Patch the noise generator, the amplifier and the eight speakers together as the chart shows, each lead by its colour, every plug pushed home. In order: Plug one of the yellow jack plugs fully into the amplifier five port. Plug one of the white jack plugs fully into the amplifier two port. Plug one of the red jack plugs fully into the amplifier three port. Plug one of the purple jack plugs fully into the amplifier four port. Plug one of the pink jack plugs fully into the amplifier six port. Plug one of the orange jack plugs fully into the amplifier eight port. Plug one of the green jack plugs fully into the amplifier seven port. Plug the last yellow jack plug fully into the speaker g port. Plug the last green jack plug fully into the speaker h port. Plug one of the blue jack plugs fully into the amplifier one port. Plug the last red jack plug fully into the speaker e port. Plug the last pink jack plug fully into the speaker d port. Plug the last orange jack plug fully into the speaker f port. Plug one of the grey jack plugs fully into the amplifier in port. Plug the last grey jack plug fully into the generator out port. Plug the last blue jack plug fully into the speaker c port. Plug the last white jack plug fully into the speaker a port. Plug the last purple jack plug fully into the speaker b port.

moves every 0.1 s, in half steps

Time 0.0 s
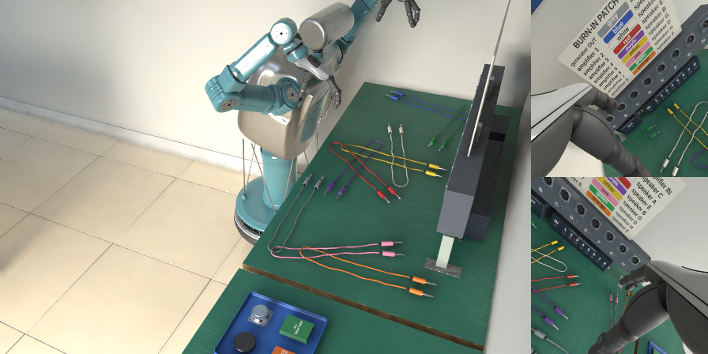C538 R532685576500600500587500452096t515488623i521606624m504606625e459686593 L602659655500600500413500549096t515512623i521394624m504394625e596657721

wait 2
R500502500 L500502500
Re497498497 Le507494505
Re493494495 Le508490507
R500500500e493492495 L500500500e510486508
Re491492495 Le511486510
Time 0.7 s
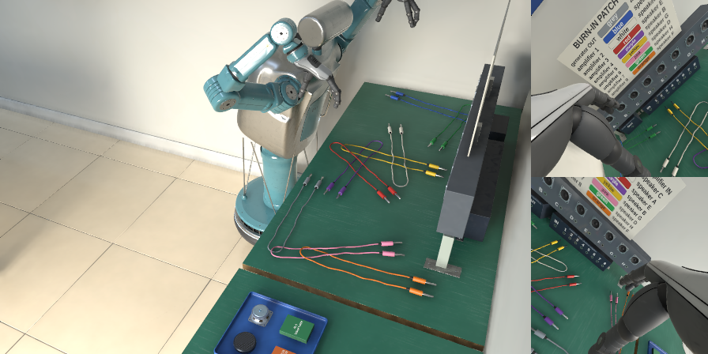C538 R532685576500600500587500452096t515488623i521606624m504606625e458686592 L602659655500600500413500549096t515512623i521394624m504394625e597656722

Re492492493 L503502499e513484511
Re490490492 Le512482513
R500502500e490490492 Le512480513
Re489490490 Le512478515
Re490490488 Le512476515
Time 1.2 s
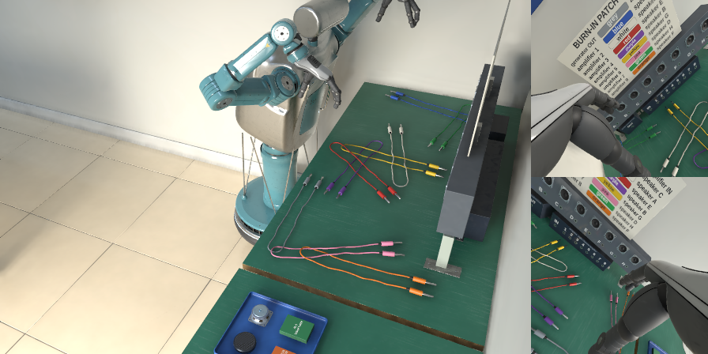C538 R532685576500600500587500452096t515488623i521606624m504606625e456683590 L602659655500600500413500549096t515512623i521394624m504394625e600650725

Re492490488 Le512474515
Re492492488 Le512474515
Re493492489 Le510474514
Re493494489 L503502499e508474514
Re495494490 Le508476512
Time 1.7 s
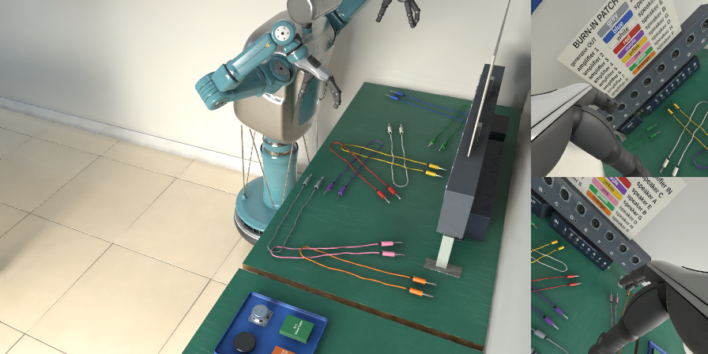C538 R532685576500600500587500452096t515488623i521606624m504606625e453681587 L602659655500600500413500549096t515512623i521394624m504394625e602643729

Re492490493 Le507474511
Re484478503 Le506472513
Re476464512 Le504472512
Re472458517 L499500502e505474510
Re472456517 Le505474510
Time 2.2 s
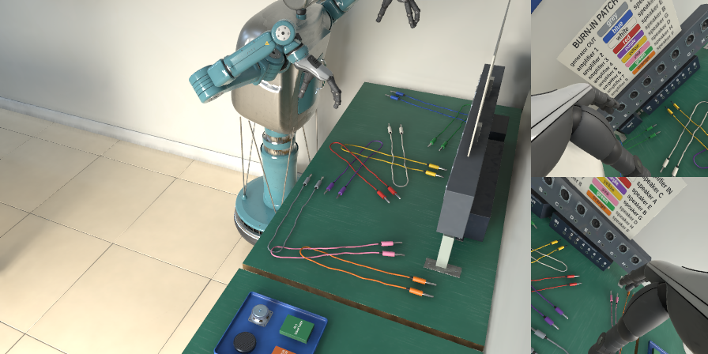C538 R532685576500600500588500452096t515488623i521606624m504606625e449674588 L602659655500600500413500549096t515512623i521394624m504394625e604636732

Re474454518 L500500500e503472510
Re477454515 Le502472507
R500500500e480456514 Le502474507
Re482458513 Le502474507
R500498500e484460509 L500500500e502476507
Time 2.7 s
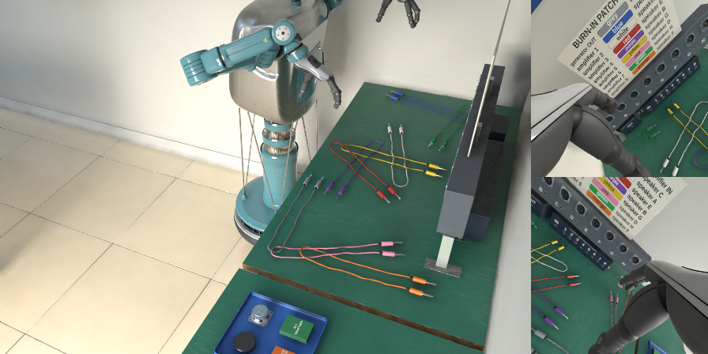C538 R532685576500600500588500452096t515488623i521606624m504606625e443663592 L602659655500600500413500549096t515512623i521394624m504394625e604629734

Re486468508 Le502478505
Re492474505 L500498500e500484504
Re494482504 L500498500e501488503
Le499490502
hold
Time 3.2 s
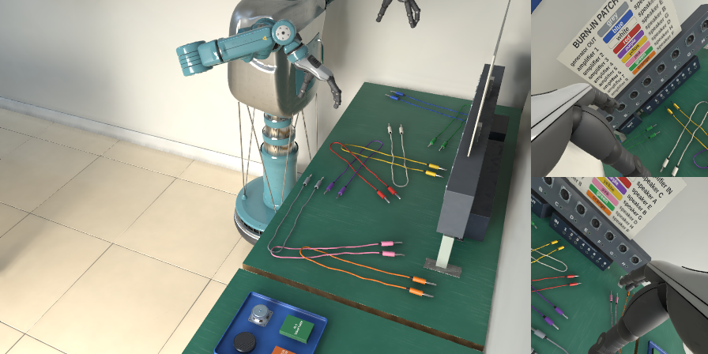C538 R532685576500600500588500452096t515488623i521606624m504606625e441657593 L602659655500600500413500549096t515512623i521394624m504394625e605625735

Re497492501 Le500496500
R500498500
hold
hold
hold
hold
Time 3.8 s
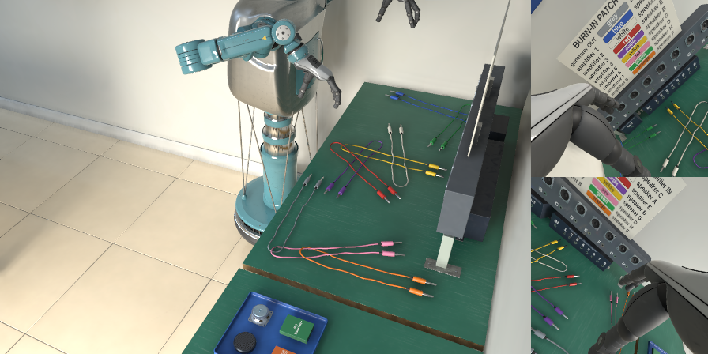C538 R532685576500600500588500452096t515488623i521606624m504606625e441656594 L602659655500600500413500549096t515512623i521394624m504394625e605625735

L500502500500502500500
L501510496502506501500
L503520493502510501500e515526493
L506530489502512501500e524542488
L509540488502516501500e528552487
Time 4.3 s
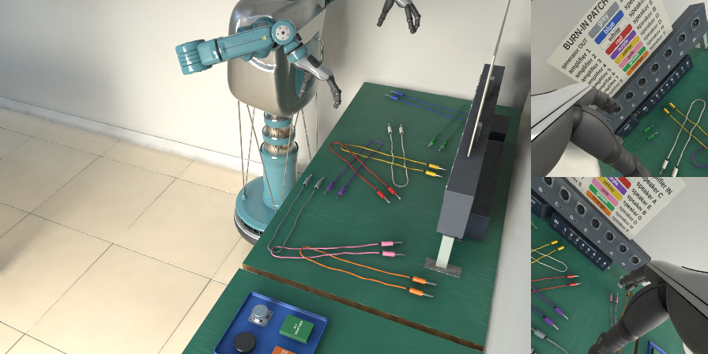C538 R532685576500600500587500452096t515488623i521606624m504606625e441656594 L603664653500600501417499555096t515512623i521394624m504394625e608630734

L509548486504520501500e532564488
L509554486502524501500e532572488
L510560485502524501500e533586491
L511564487499524502500e529598490
L515568488497522501500e525606495
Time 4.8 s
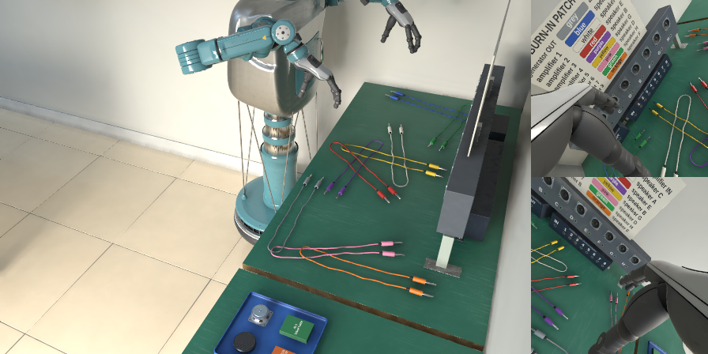C538 R532685576500600500587500452096t515488623i521606624m504606625e441656594 L606679650499600503430497571096t515512623i521394624m504394625e616650731

L518570492496520500500e519608501
L518572496496518500500e510614502
L519574501496514500500e502616505
L523574506496510500500e494614511
L523572513e488608515
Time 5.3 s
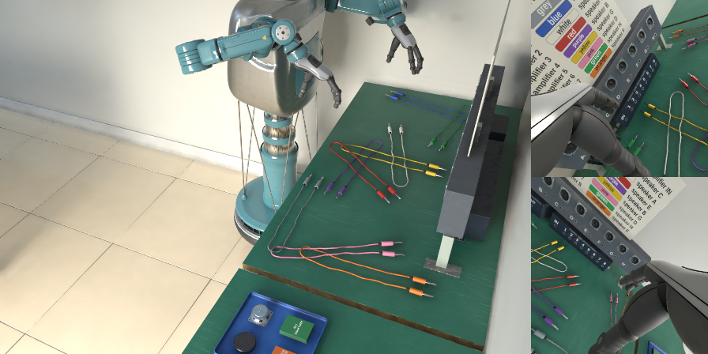C538 R532685576500600500588500452096t515488623i521606624m504606625e441656594 L611698650498600499440500580096t515512623i521394624m504394625e618679732

L523572517498504499500e482600519
L524568522e477592521
L523562524501500498500e475580521
L519556524e475568521
L515548523503498499500e477556517
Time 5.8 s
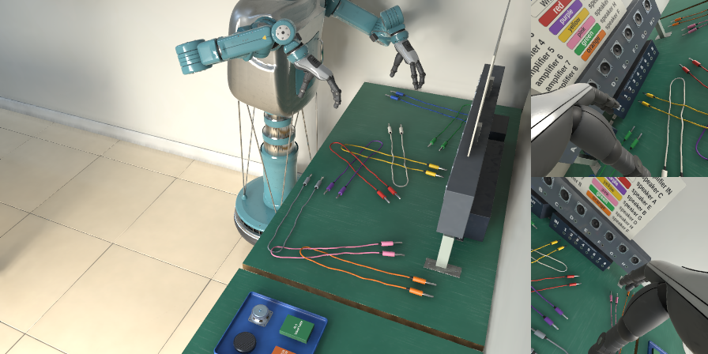C538 R532685576500600500587500452096t515488623i521606624m504606625e441656594 L617715656499600499441500580096t515512623i521394624m504394625e612702738

L512538519503496499500e480544514
L507528515e485530512
L505518510e491516507
hold
hold
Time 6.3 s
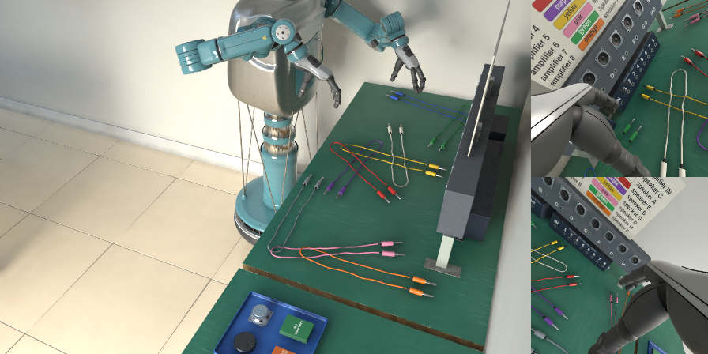C538 R532684576500600500587500452096t515488623i521606624m504606625e441656594 L619720659500600500439500579096t515512623i521394624m504394625e609710740

hold
hold
R506504500499498502500
R516512502496496505500
R529522502493494506500e531508475
R540534506493490508500e542512469
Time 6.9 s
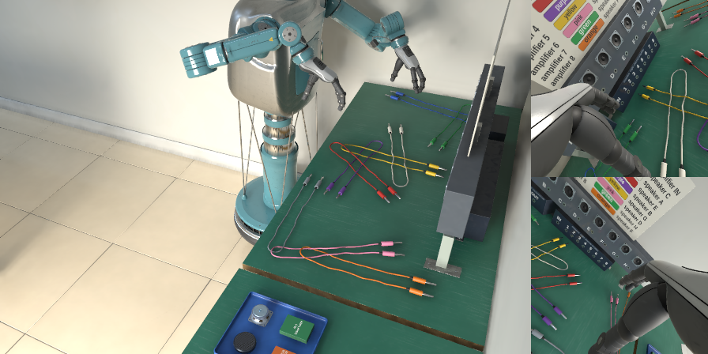C538 R536688576497600497589502455096t515488623i521606624m504606625e444657590 L619720658500600500439500579096t515512623i521394624m504394625e609709740

R550544510493488508500e553524462
R557552513494490504500e560540460
R560556516495492502500
R555562518498494499500e561572469 Le500500500
R550564521501498496500e552580481
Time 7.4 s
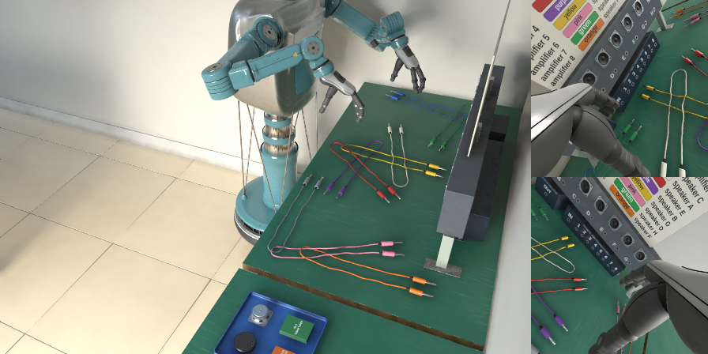C538 R550702580494600493592503461096t515488623i521606624m504606625e460669581 L619720658500600500439500579096t515512623i521394624m504394625e609709740

R540566519504502495500e541586492
R532562516505508493500e532586501
R521558512507510494500e522582510
R512548509507512494500e512572515
R505540504506512496500e504558517
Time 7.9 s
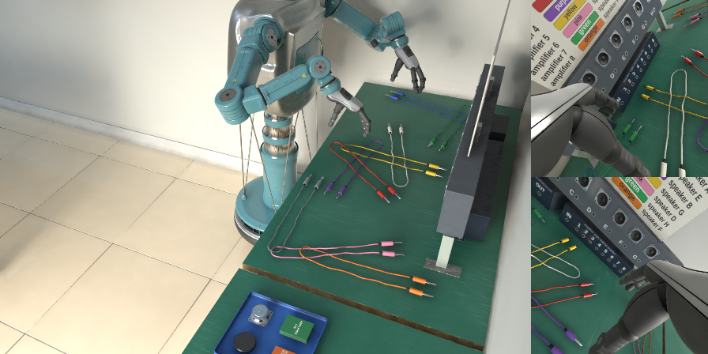C538 R557717584499600499589500454096t515488623i521606624m504606625e467691582 L619720658500600500439500579096t515512623i521394624m504394625e609709740

R501528503503510497500e501540513
R499516502e501522509
hold
R500500500500500500500
hold
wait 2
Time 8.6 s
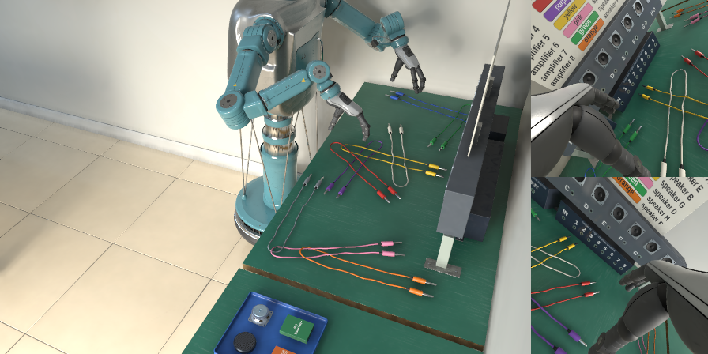C538 R557720584500600500587500451096t515488623i521606624m504606625e468696584 L619720658500600500439500579096t515512623i521394624m504394625e609709740

B502496496
B506487488
B510475477
B514463467
B518454458
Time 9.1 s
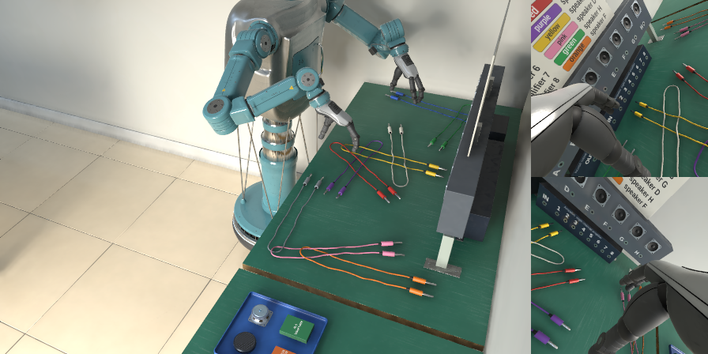C538 R545720567500600499583500444096t515488623i521606624m504606625e458696576 L612720637499600500446500584096t515512623i521394624m504394625e609709723

B521447452
B522443448
B522441446
B522442447
B520446451
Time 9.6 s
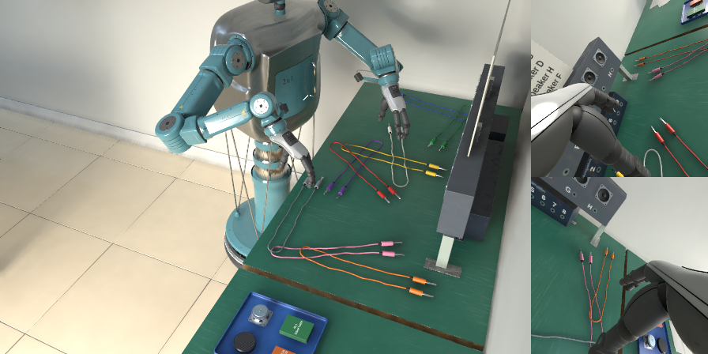C538 R513720532500600500572500431096t515488623i521606624m504606625e426696554 L591720588500600500462500592096t515512623i521394624m504394625e603709670

B518453457
B515462464
B512472473
B507483484
B503493493
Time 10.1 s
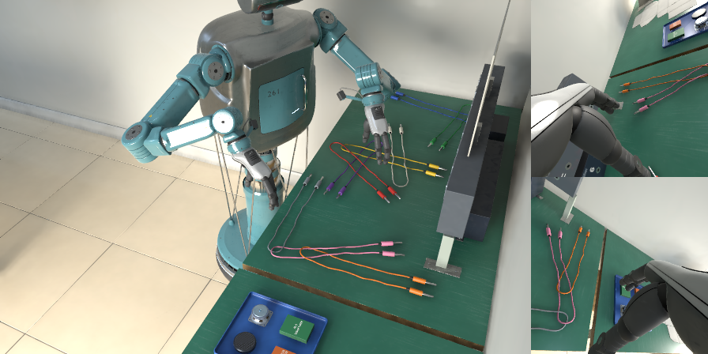C538 R487720511500600500563500422096t515488623i521606624m504606625e404696545 L572720557500600500473500596096t515512623i521394624m504394625e594709638

B506494492
B514487482
B524476470
B532466460
L497500497501500498500 B537459452
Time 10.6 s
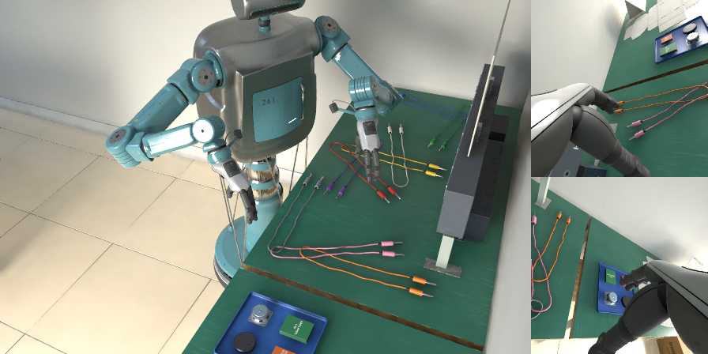C538 R471720496500600500555500416096t515488623i521606624m504606625e394696538 L560720533499600500483500599096t515512623i521394624m504394625e590709615

B540456446
B542454443
B542454444
B540456447
B536461452
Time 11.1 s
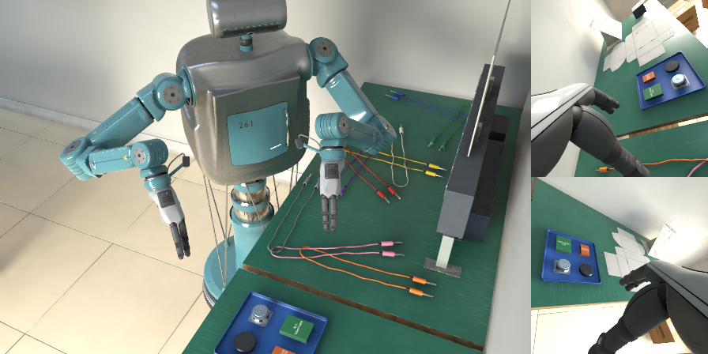C538 R432720470500600500536500407096t515488623i521606624m504606625e366696527 L527720487500600500504500600096t515512623i521394624m504394625e574709562

B530468460
B523476470
B514485481
B506494492
hold
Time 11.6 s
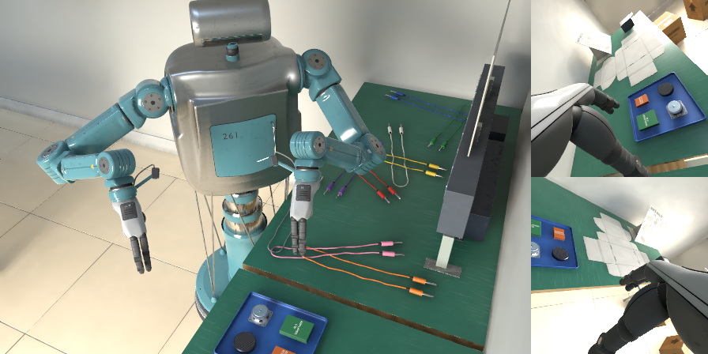C538 R416720462500600500528500404096t515488623i521606624m504606625e352696524 L512720472500600500512500599096t515512623i521394624m504394625e562709537

hold
hold
hold
hold
hold
hold
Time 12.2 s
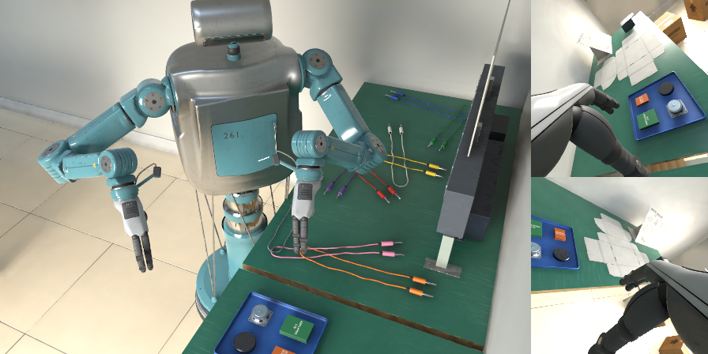C538 R416720462500600500528500404096t515488623i521606624m504606625e352696524 L513720472500600500512500599096t515512623i521394624m504394625e563709538

Le478520502
Le453540506
Le440546507
Le438542507
Le442534506
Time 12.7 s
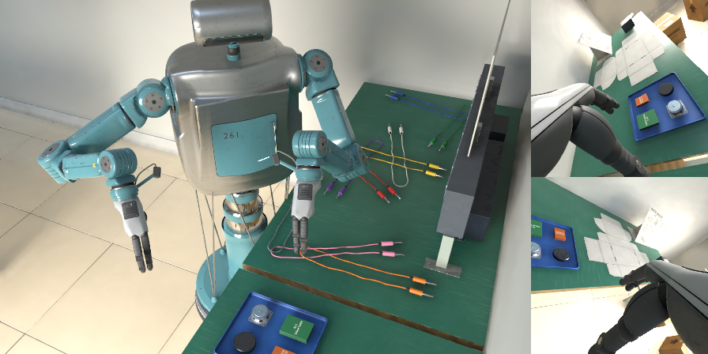C538 R416720462500600500528500404096t515488623i521606624m504606625e352696524 L513720472500600500512500599096t515512623i521394624m504394625e552718539

hold
hold
hold
L517502513499502497500t500499500i500501500m500502500
L536506530499506497500t500493501i500507501m500507500e552502526
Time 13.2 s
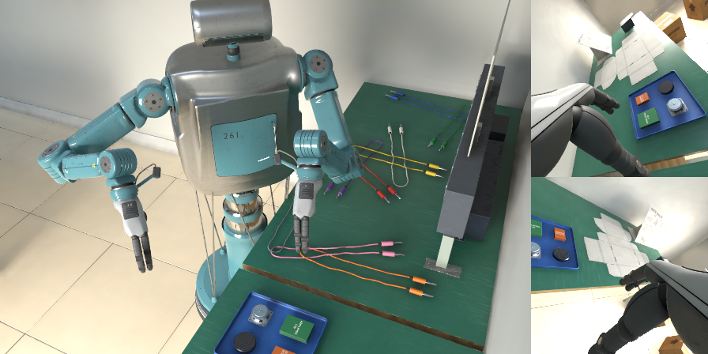C538 R416720462500600500528500404096t515488623i521606624m504606625e352696524 L515720474501600499513500599096t515511623i521396625m504395625e549720540

L560510552499510497500t500489501i500512501m500512500e592498545
L579512568499514497500t500485501i500514501m500512500e601502567
L590516578499516497500t500487500i500512500m500512500
L597516583499518497500t500488500i500511500m500512500
L599516584498518495500t500487500i500511500m500512500
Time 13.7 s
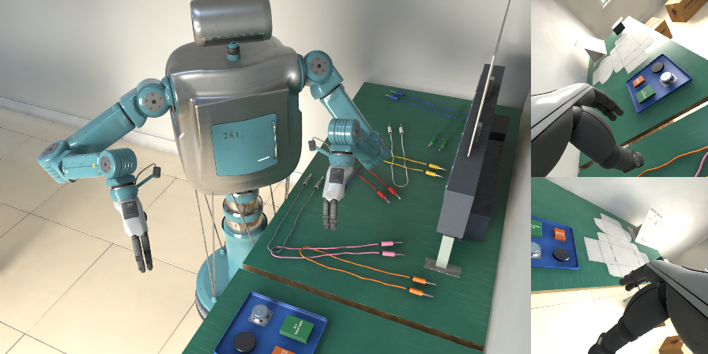C538 R416720462500600500528500404096t515488623i521606624m504606625e352696524 L537724493504600497527502596063t515492624i521415625m504414625e572722559

L599516584498518495500t500487500i500512500m500512500
L599516584498516495500t500489500i500512500m500512500
L599516584498516495500t500490500i500512500m500512500e549478638
L598516586499516497500t500491500i500506500m500511500e532476638
L598518586499516497500t500498500i500506500m500505500e513478633
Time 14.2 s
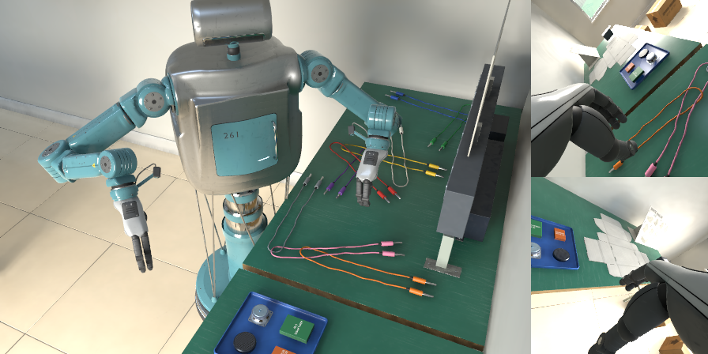C538 R416720462500600500528500404096t515488623i521606624m504606625e352696524 L563728515506600493541504591030t515476625i521431626m504432625e586718595

L598520587499514497500t500497500m500503500e491486622
L595522589499510497500t500497499i500504499m500502499e472498605
L593524590499508497500t501484496i500510497m500506498e461506588
L592528592501508498500t500498500i500501500m500501500e458508572
L590530595501508498500t501491498i500506499m500503500e461504558
